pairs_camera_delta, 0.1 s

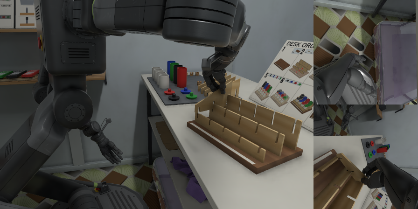R 218 -49 738, 45 75 49, -54 -20 81, 0, tips 15 39 125, 24 55 125, 6 52 125, -10 43 55, -22 42 50. L -202 287 1200, 78 59 -21, 15 -51 -85, 96, tips 15 12 123, 21 -106 124, 4 -106 125, -13 -107 122, -28 -104 102. Base. Camera 1091, -1 -94 -34

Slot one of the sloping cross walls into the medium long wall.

R: position x=+0 y=+4 z=+2 grip=+1 thumb thumb_x=-1 thumb_y=+18 thumb_z=-7 index index_x=-1 index_y=-6 index_z=-2 middle middle_x=+0 middle_y=-10 middle_z=-5 ring ring_x=+0 ring_y=+0 ring_z=+0 little little_x=+0 little_y=+0 little_z=+0 | L: position x=+0 y=+0 z=+0 rotation rx=-0.1 ry=+0.0 rz=+0.0 thumb thumb_x=+0 thumb_y=+0 thumb_z=+0 index index_x=+0 index_y=+0 index_z=+0 middle middle_x=+0 middle_y=+0 middle_z=+0 | base forward=+0 left=+0 turn_left=+0.0
